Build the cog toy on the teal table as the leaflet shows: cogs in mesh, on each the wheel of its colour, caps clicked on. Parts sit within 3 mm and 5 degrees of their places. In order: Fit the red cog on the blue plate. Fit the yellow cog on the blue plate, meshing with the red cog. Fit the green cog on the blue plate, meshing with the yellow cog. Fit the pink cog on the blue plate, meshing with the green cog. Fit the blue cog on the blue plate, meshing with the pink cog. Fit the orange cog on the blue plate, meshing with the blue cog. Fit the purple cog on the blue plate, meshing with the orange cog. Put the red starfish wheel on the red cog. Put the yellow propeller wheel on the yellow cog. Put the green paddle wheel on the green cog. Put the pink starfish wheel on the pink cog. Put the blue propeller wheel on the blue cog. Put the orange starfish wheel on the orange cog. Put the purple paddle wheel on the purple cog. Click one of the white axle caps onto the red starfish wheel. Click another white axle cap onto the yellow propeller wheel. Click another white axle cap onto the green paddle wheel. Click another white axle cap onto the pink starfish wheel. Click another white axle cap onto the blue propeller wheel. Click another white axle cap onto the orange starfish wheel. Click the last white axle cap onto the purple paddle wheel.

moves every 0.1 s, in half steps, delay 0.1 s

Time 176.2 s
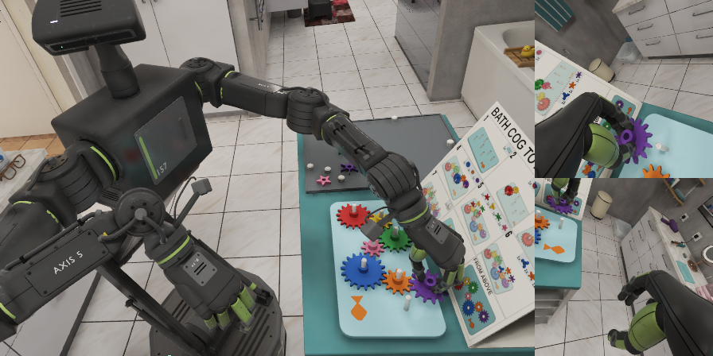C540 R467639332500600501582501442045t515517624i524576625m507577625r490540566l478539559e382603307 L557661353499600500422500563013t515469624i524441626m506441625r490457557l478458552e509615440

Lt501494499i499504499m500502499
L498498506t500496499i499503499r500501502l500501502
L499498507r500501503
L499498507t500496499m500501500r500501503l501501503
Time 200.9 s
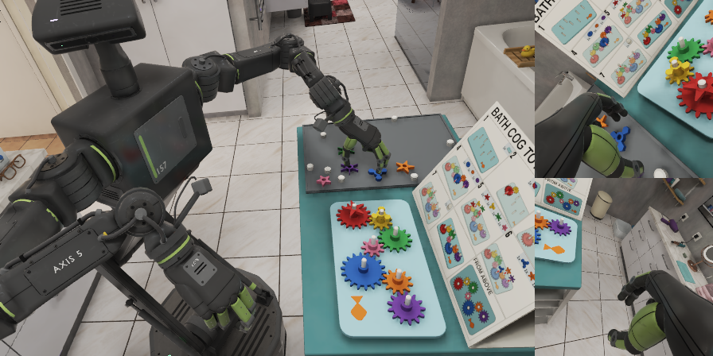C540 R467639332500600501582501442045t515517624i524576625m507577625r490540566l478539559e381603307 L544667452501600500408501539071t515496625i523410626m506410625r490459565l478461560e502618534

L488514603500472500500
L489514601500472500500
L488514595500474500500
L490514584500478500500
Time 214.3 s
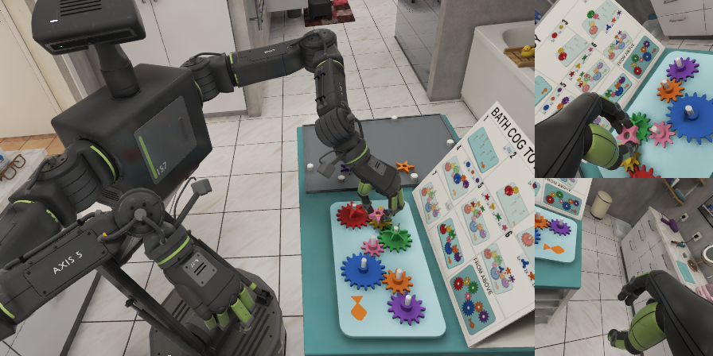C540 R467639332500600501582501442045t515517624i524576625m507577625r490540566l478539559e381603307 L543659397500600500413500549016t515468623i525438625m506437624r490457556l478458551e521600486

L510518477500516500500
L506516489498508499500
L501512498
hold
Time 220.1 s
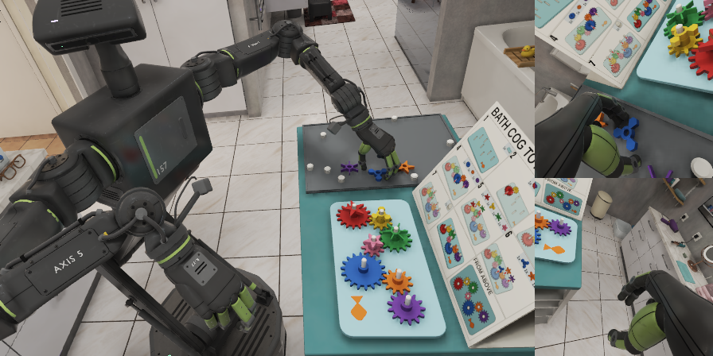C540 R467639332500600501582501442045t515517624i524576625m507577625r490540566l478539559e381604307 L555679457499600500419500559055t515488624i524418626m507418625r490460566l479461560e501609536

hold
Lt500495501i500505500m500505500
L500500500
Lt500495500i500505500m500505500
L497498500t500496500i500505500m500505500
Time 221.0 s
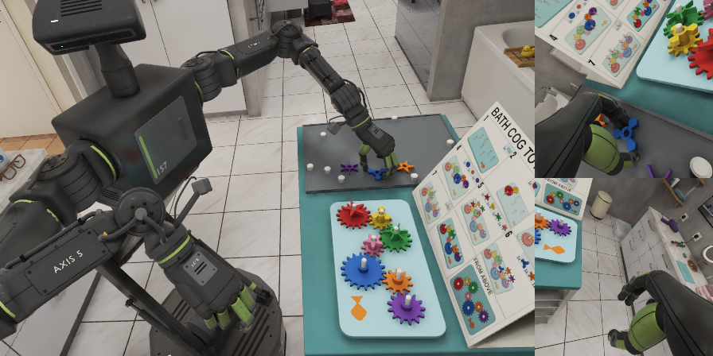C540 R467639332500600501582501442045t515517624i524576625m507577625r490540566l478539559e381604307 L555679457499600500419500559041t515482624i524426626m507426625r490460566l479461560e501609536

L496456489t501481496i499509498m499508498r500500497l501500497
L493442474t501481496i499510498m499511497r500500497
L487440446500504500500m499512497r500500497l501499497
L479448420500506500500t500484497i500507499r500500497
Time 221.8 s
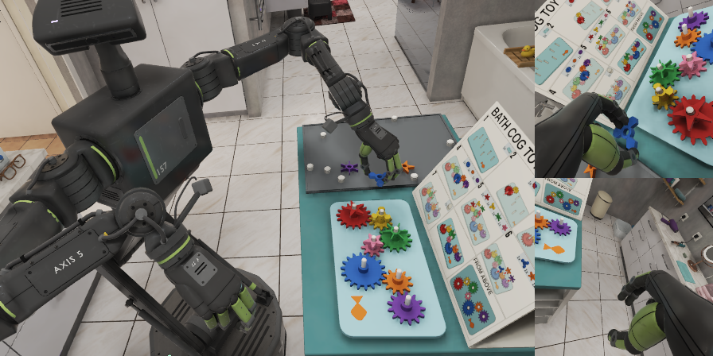C540 R467640332500600501582501442045t515517624i524576625m507577625r490540566l478539559e382604307 L550663432499600500422500563036t515479624i523429625m507426626r490459558l479460553e510603523

L471494395498508499500t499497500i501500500r499499499l500499499
L473492395498508499500t499498500m499503499r499499501l500499501e529490408
L472494396498506499500i501500500r500500502l500500502e523486403
L472492396500506497500m499502500r500500503
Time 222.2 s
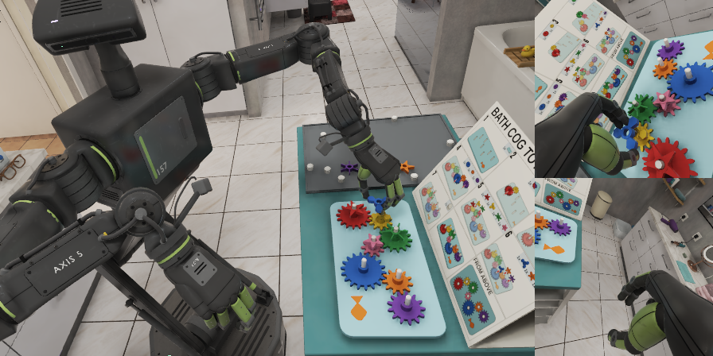C540 R467639332500600501582501442045t515517624i524576625m507577625r490540566l478539559e381604307 L544662409499600500426500567038t515480625i523429625m507426625r490458558l478459553e518602504

L474494398501506498500l501501502
L474494401500506500500
L477496413498506499500
L482500430498506499500i501499500r500500501
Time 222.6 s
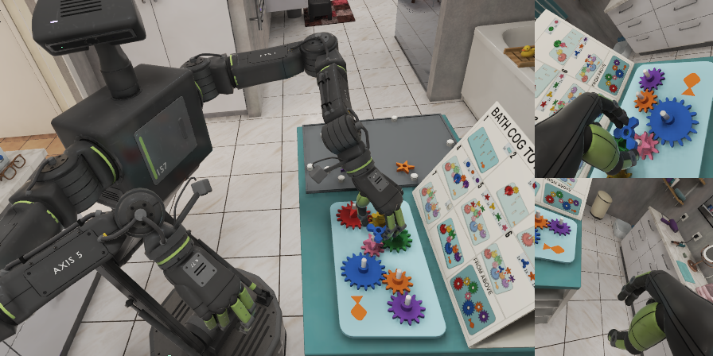C540 R467640332500600501582501442045t515517624i524576625m507577625r490540566l478539559e381604307 L539661386499600501429499570038t515480625i523429625m507426626r490459561l479460555e521601482

L488504454t499498499e495500455
L492506478l500500501
L496502492i501500500m499503499
Lt500493499i501502500m499505498
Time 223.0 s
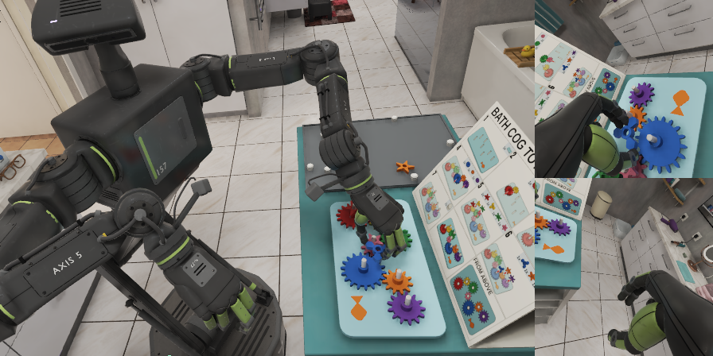C540 R467639332500600501582501442045t515517624i524576625m507577625r490540566l478539559e381603307 L537662377500600500430500572038t515480624i523428625m507426626r490459561l479460556e520601471

Lt500489498i501504499m499507497r500500498l500499498
Lt500486498i501505499m499508498r500500497
Ll501499498
Lr500499497l501499498
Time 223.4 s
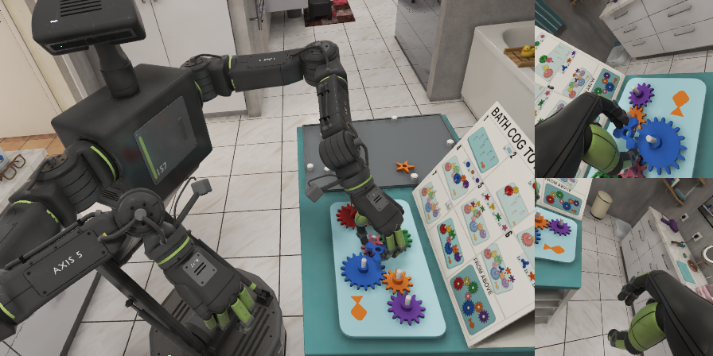C540 R467639332500600501582501442045t515517624i524576625m507577625r490540566l478539559e381603307 L537662377500600500430500572036t515479624i523429625m507427625r490459559l478459554e520602471

L488500503t500488498i501503499m499506498l500499498
L467502500t500491499i501502500m499505499r500499498l500500498
L460504499t500494499i501501500m499504499l500500499
L470506499t500495499i501501500
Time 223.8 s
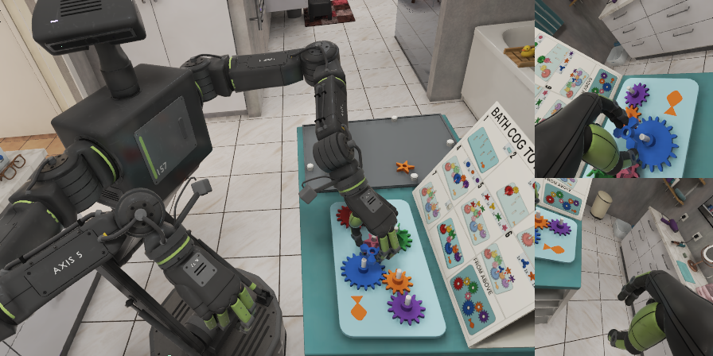C540 R467639332500600501582501442045t515517624i524576625m507577625r490540566l478539559e381603307 L533663377500600500430500572037t515479624i523429625m507426625r490458557l478459552e520602471

L486510502t500497499i501500500m499503499r500500501l500500501
L496514502r500501502l501501502
L499516502t500495499r500501503
L499518502t500491499i501503500m499506499r500500501
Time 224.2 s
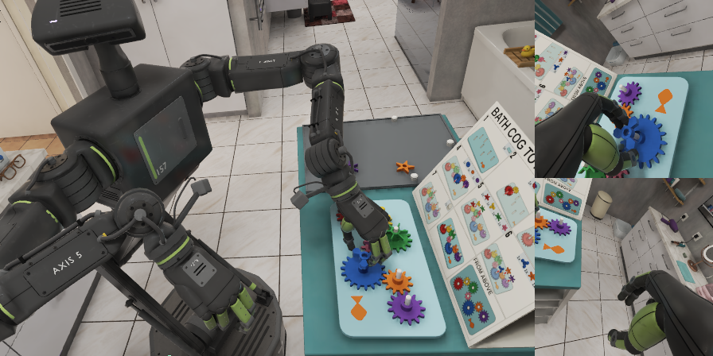C540 R467639332500600501582501442045t515517624i524576625m507577625r490540566l478539559e381603307 L530666376500600500430500572038t515480624i523428625m507426625r490458558l479459553e520603470

L498518503t501487498i500505499m499508498r500499499l500499499
L499518504t501486498r499499498
L500516503t500489498i501504499m499506498r499499498l500499498
L500512503t500492499i501502500m499505499
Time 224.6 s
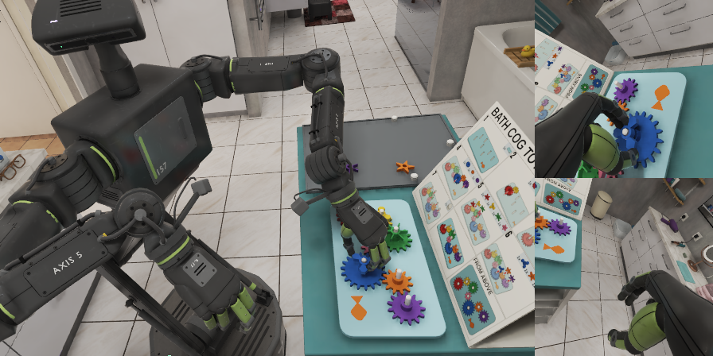C540 R467639332500600501582501442045t515517624i524576625m507577625r490540566l478539559e381603307 L530670376500600500430500572036t515479624i523429625m507427625r490457558l478459552e520606469

L499506502t500494499i501501500m499504499
Lt500496499m499503499
Lt500496499i501500500r500501501l500501501
Lt500497500r500501502l501501502
Lt500493499i501501500m499504499
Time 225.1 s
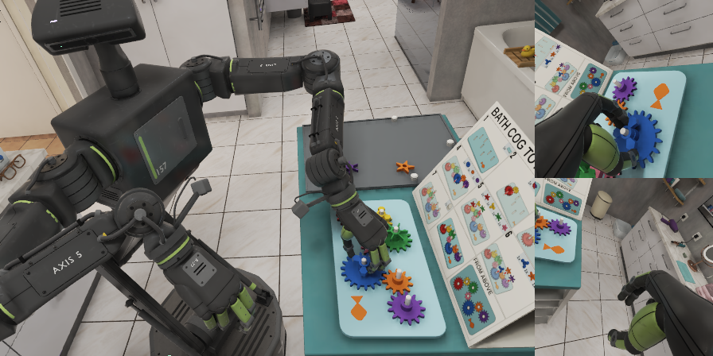C540 R467639332500600501582501442045t515517624i524576625m507577625r490540566l478539559e381603307 L530672376500600500430500572038t515480624i523429625m507427625r490458557l478459552e520607469

Lt500496500m499502500r500499500l501500500
Lt500500499i500499500m500499500r500499498l500500499
L499498504t500502500i500498500m500498500
Lt500504500i500495500m500496500r500500499l500499499
L499492502t500510500i500487500m500489500r500501502l500500501
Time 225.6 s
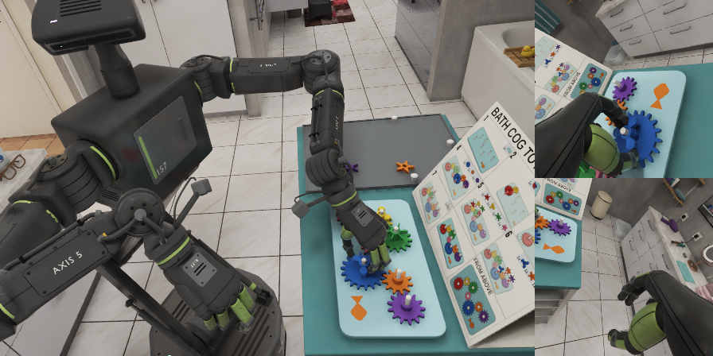C540 R467640332500600501582501442045t515517624i524576625m507577625r490540566l478539559e381603307 L530672376500600500430500572040t515482624i523427625m507425625r490457557l478459552e520607469

L499482502t500512500i501482500m499485500r500502503l501502503
L503466510i501489500m499490500r500503504l501502505e501480508
L511454524500496500500t500505500m499496500r500503504e503472522
L527454547500490500500l500500503e504468544
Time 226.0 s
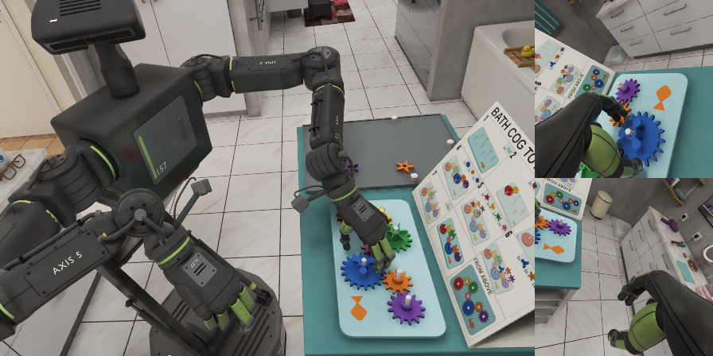C540 R467639332500600501582501442045t515517624i524576625m507577625r490540566l478539559e381603307 L531667377500600500430500571067t515493624i524411625m506411625r490460561l479461556e520605470

L542472576500484500500r500500502l500500503
L552486595500482500500l500500502
L556496600500480500500r500499501
L556504597500480500500r500499502e496502576
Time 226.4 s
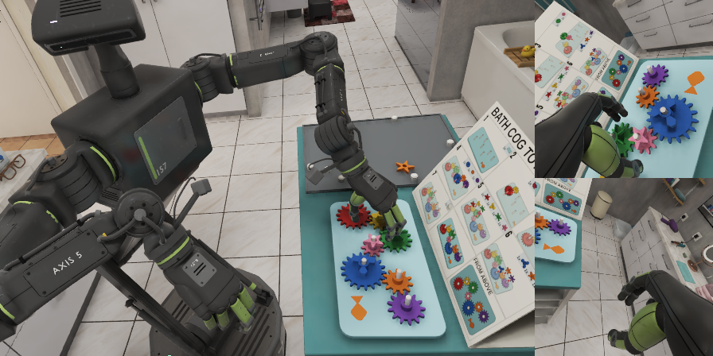C540 R467639332500600501582501442045t515517624i524576625m507577625r490540566l478539559e381604307 L540662394500600500422500563068t515495624i524411625m506411625r490461564l478461559e521601484

L554508596500480500500e492500575
L554506596500480500500e489506573
L554508599500480500500e485510574
L554508599500480500500r500500501e482508568
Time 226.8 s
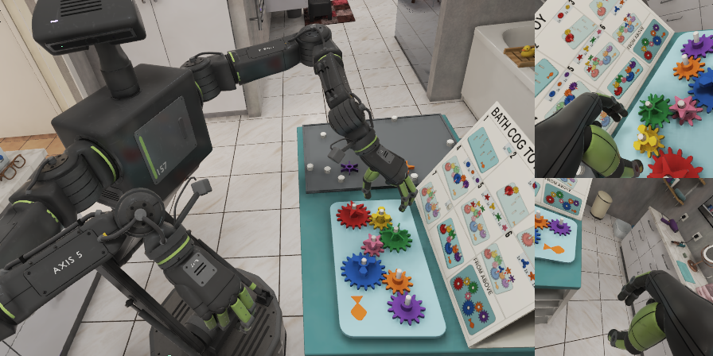C540 R467639332500600501582501442045t515517624i524576625m507577625r490540566l478539559e381604307 L552663415500600500413500550068t515495624i524411625m506411625r490460565l478461559e519602501

L554508599500480500500e480502561
L554506599500478500500
L554506599500478500500
L554508596500480500500
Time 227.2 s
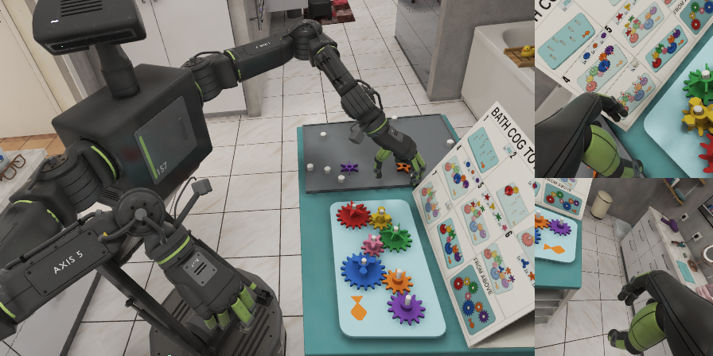C540 R467639332500600501582501442045t515517624i524576625m507577625r490540566l478539559e381604307 L563666436500600499407500536068t515495624i524411625m506411625r490460566l478461559e514603515

L554510593500480500500
L547516586501482498500
L540524572501486498500e487508523
L527528550500490500500e493506512
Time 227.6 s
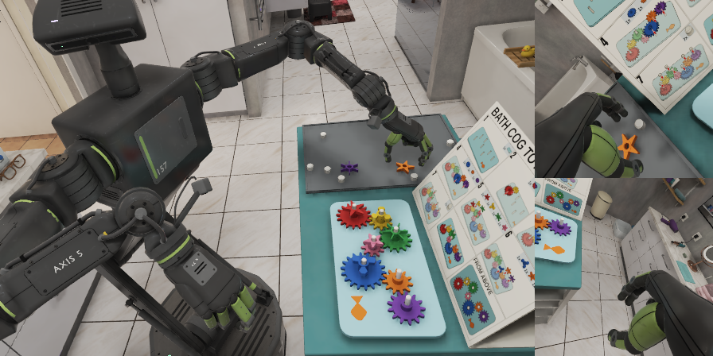C540 R467639332500600501582501442045t515517624i524576625m507577625r490540566l478539559e381604307 L574669456500600499403500523068t515495624i524411625m506411625r490460566l478461559e510606525

L513524526500494500500e499504502
L503516510
L499504502
hold
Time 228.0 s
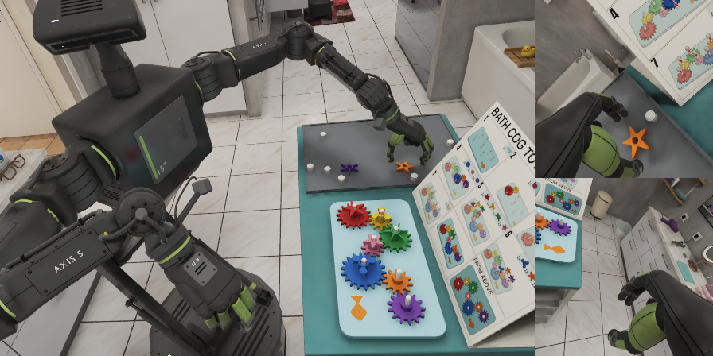C540 R467639332500600501582501442045t515517624i524576625m507577625r490540566l478539559e381604307 L577674461500600499402500519068t515495624i524411625m506411625r490460566l478461559e509607526

hold
hold
L497516498t500493500i500506500m500506500
L495530496500498500500t500487500i500512500m500512500
L497526498t500487500i500512500m500512500
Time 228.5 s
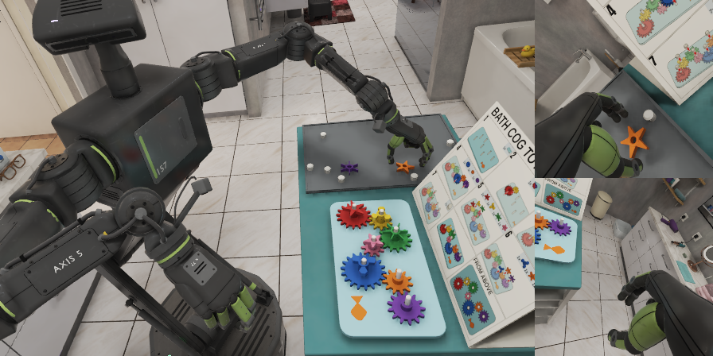C540 R467639332500600501582501442045t515517624i524576625m507577625r490540566l478539559e381604307 L577676460500600499402500519061t515491624i524415625m506415625r490460566l478461559e509607526

L498510499t500489500i500512500m500512500
L497502500t500491500i500512500m500512500
Lt500491500i500512500m500512500
Lt500491500m500507500
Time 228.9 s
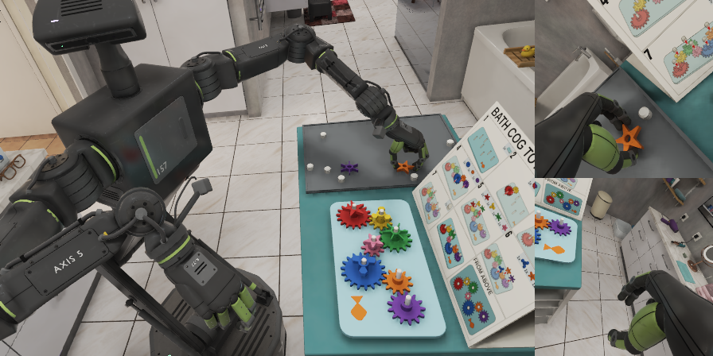C540 R467639332500600501582501442045t515517624i524576625m507577625r490540566l478539559e381604307 L577679460500600499402500518031t515477624i524431626m506431625r490460566l478461559e509609525

Lt500497500i500506500m500505500
Lt501498499i499502499m500502499
L500498500t501491497i499505498m500505498r500499498l501500499
L499488502t502483495i498508497m500508496r500500497l501500497
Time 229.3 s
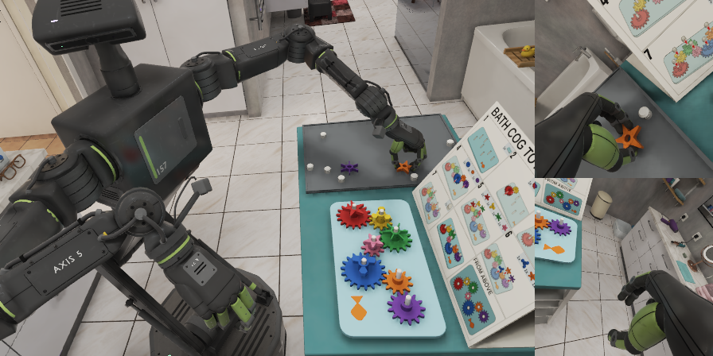C540 R467639332500600501582501442045t515517624i524576625m507577625r490540566l478539559e381604307 L577679460500600499402500518024t515475624i524436625m506436625r490460566l478461559e509609525

L498474499t502482494i499509497r500500497
L496452492t501483495i498510497m500508497r500500497l501500497
L493434479500504500500r500500497
L486430453500508500500r500500497l500500498
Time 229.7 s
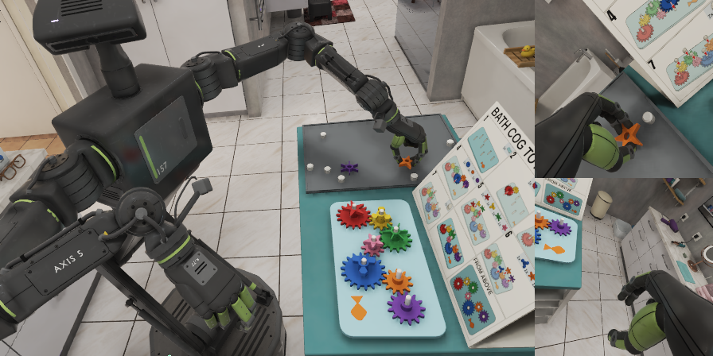C540 R467639333500600501582501442045t515517624i524576625m507577625r490540566l478539559e381604307 L577672459500600499402500518018t515470623i524437625m506438624r490460562l479461556e509607525

L480436425501514498500r500500497l500500498e520472462
L473456405501518498500l500500498
L471476395502518501500r500499497l500499498
L470492392502518501500
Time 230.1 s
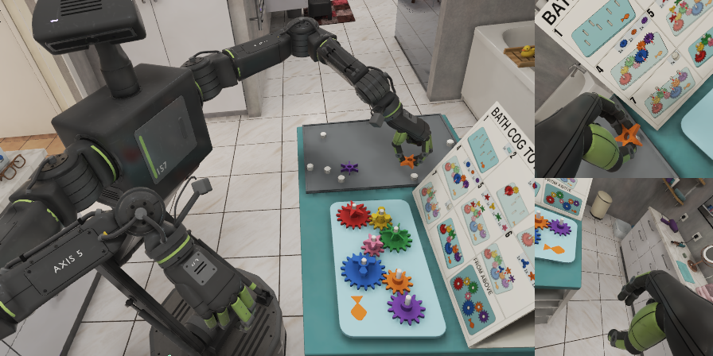C540 R467639332500600501582501442045t515517624i524576625m507577625r490540566l478539559e381603307 L572661442501600500404501529018t515470623i524437625m506438624r490460559l479461553e513602519

L470496392500520500500e527496424
L469498394498520499500r499499499l500499499e522496423
L469498391498520499500e519496418
L469498394500520500500e515500417
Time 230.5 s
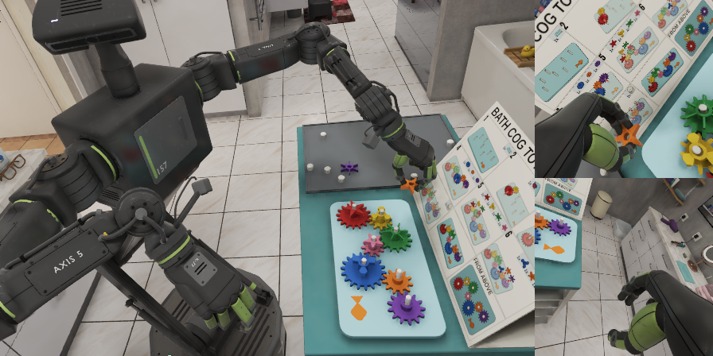C540 R467639332500600501582501442045t515517624i524576625m507577625r490540566l478539559e381603307 L567661418500600500410500543018t515470623i524437625m506438624r490459557l478459552e519601503

L470498392500520500500r500498499l500499499e510500413
L470498392498520499500e504500414
L469500394498520499500
L471498395500520500500
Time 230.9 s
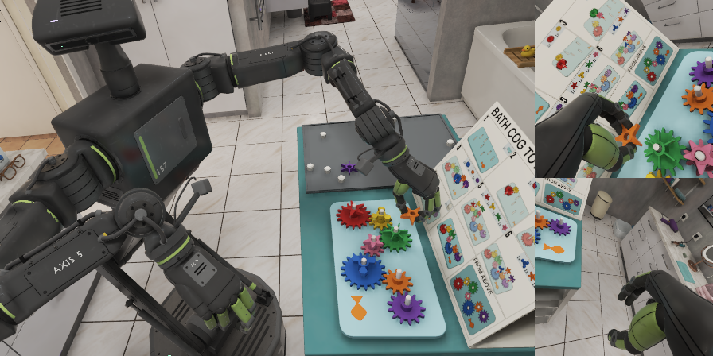C540 R467640332500600501582501442045t515517624i524576625m507577625r490540566l478539559e381603307 L561661394500600501417500556018t515470623i524437625m506438624r490457556l478458551e521601484

L471498398500518500500
L474500411498516499500
L480504428498514499500e484508434
L486506453497510500500
